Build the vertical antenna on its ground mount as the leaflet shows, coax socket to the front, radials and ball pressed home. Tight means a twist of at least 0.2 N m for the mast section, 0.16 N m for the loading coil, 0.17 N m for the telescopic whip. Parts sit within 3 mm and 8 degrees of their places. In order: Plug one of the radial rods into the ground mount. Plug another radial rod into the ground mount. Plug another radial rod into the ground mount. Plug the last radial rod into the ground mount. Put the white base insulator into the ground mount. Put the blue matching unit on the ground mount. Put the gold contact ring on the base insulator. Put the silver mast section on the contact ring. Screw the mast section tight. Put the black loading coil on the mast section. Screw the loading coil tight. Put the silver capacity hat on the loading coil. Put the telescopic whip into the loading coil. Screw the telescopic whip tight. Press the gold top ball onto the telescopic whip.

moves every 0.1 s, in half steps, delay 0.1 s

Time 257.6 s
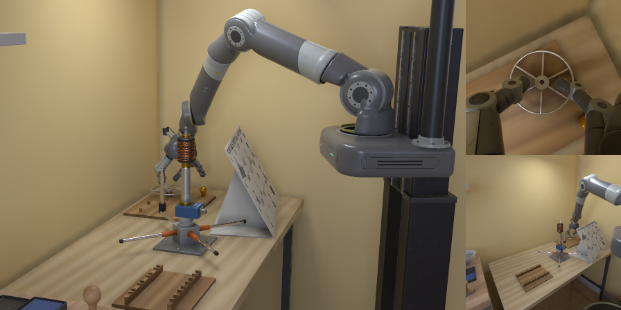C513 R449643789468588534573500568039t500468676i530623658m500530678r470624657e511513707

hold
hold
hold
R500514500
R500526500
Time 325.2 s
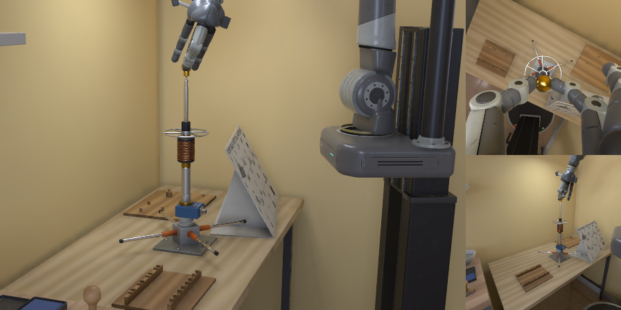C513 R472535679464593494489502599019t500478675i530596676m500520677r470594676e593453668

R500508500
R500508500
R500510500
R500510500
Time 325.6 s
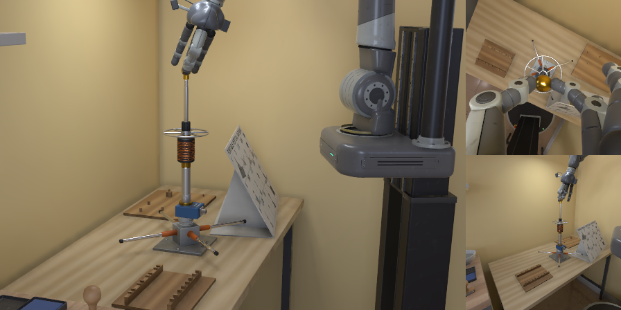C513 R472536679464593494489502599019t500478675i530596676m500520677r470594676e592453667

R501514502
R500518500
R500520500
R498500501500500500500
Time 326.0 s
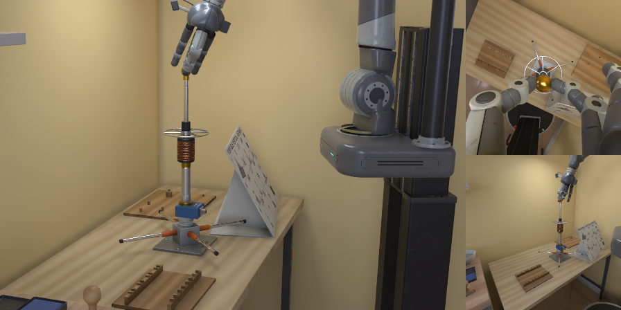C513 R472537679464593494489502599019t500478675i530596676m500521677r470594676e592453667

R500500500
hold
hold
hold
